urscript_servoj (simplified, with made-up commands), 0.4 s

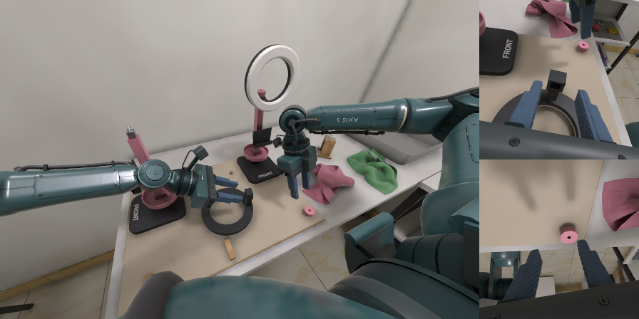R joints 111 68 -117 119 -74 98 34, 312 -319 96, -36 -9 -93, 25 -97 0, 45. L joints 93 20 -110 103 140 -20 121, 373 -136 108, -15 -85 -51, -98 18 0, 42. Torso joints 288. Base. Head -24 40. Camera 107 -34 465, 70 -31 -64, -40 -92 0
right: servoj([1.9300, 1.1799, -2.0390, 2.0718, -1.2981, 1.7089, 0.6009])
right: rq_move(150)
left: servoj([1.6209, 0.3542, -1.9158, 1.7948, 2.4427, -0.3477, 2.1126])
left: rq_move(157)
set_torso([0.288])
set_base([0.000, 0.000, 0.0000])
set_head([-0.4116, 0.6997])

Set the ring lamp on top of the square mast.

right: servoj([1.8828, 1.1951, -2.0720, 2.0279, -1.3169, 1.7338, 0.5339])
left: servoj([1.6216, 0.3411, -1.9210, 1.7774, 2.4413, -0.3457, 2.1176])
